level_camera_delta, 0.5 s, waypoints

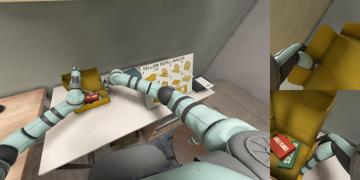R -212 500 446, -38 91 -16, -39 0 92, 81, tips 14 -16 101, 18 90 104, -2 88 107. L -351 357 452, -41 30 86, -11 92 -37, 1, tips 14 -34 102, 18 -47 103, 4 -48 103. Base. Head -12 46. Camera 575, 1 76 65, 100 -1 0

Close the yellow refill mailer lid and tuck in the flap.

R499507498500500500496t497504500i500499500m506501499 L500501498519501510499t500496499i499502500m500501500 B500500500 E500500
